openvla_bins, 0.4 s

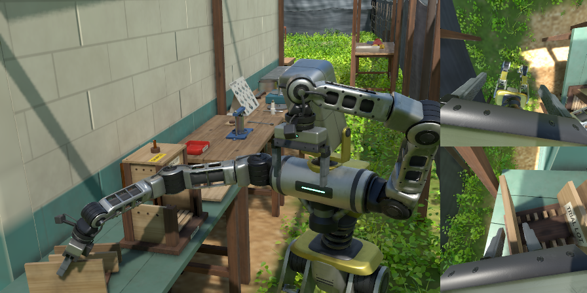R -483 373 1382, -53 82 24, -3 -30 95, 38. L 188 71 1058, 4 95 30, -79 -15 59, 110. Base. Camera 906, -5 -95 -30

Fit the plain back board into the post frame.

128 128 128 128 128 128 0 128 128 128 128 128 128 255 128 128 128
